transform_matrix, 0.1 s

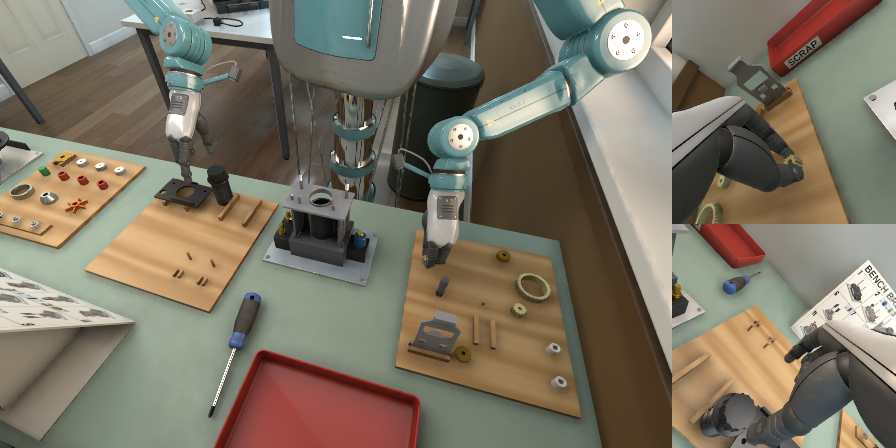R 440 -139 144, 0 0 -100, 95 31 0, 57, tips 15 -2 124, 15 96 125, 6 44 74. L 367 346 57, 1 0 -100, -89 -46 0, 2, tips 15 -35 125, 16 -59 126, 6 -44 66. Base. Camera 785 376 567, -59 -33 -74, -49 87 1
right matrix: -0.314 0.949 0.001 0.440 0.949 0.314 -0.003 -0.139 -0.003 0.000 -1.000 0.144; gripper: 0.057; thumb: 0.015 -0.002 0.124; index: 0.015 0.096 0.125; middle: 0.006 0.044 0.074
left matrix: 0.462 -0.887 0.006 0.367 -0.887 -0.462 -0.001 0.346 0.004 -0.005 -1.000 0.057; gripper: 0.002; thumb: 0.015 -0.035 0.125; index: 0.016 -0.059 0.126; middle: 0.006 -0.044 0.066
base: 0.000 0.000 0.000

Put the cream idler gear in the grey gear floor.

right thumb: 0.016 -0.003 0.125; index: 0.015 0.097 0.125
left matrix: 0.415 -0.910 0.006 0.378 -0.910 -0.415 -0.002 0.316 0.004 -0.005 -1.000 0.106; gripper: 0.000; thumb: 0.015 -0.043 0.123; index: 0.017 -0.051 0.124
